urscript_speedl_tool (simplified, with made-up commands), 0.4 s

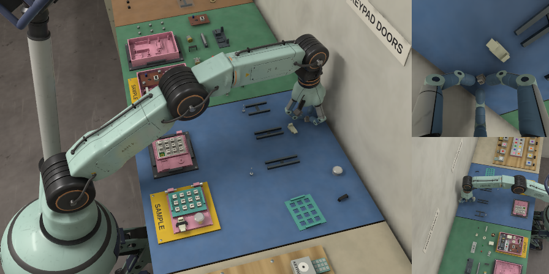R 252 922 898, 10 99 5, -54 2 84, 22, tips 0 -19 133, 16 10 133, -17 9 133. Base. Camera 936, -5 74 67, 100 6 0

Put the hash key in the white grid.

speedl(in_tool([0.001, 0.000, 0.007, 0.00, 0.00, 0.00]), a=5)
rq_move(215)
set_thumb([0.000, 0.000, 0.000])
set_index([0.000, 0.000, 0.000])
set_middle([0.000, 0.000, 0.000])
set_base([0.000, 0.000, 0.000])
